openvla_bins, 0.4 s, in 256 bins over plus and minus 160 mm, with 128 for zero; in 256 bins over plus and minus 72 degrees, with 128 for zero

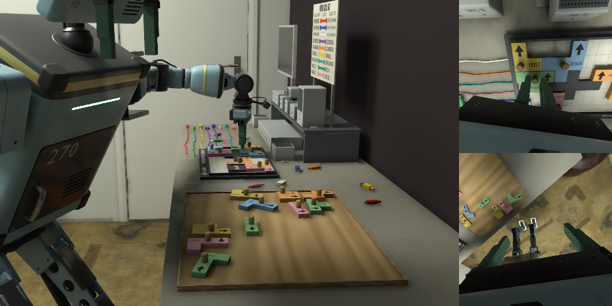R -150 -159 755, 0 97 24, -36 22 -90, 110. L 47 -43 1788, 0 97 25, -19 24 -95, 19. Base. Camera 444, 0 -97 -24

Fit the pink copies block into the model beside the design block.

128 128 128 128 128 128 255 138 101 70 128 127 128 68 128 128 128
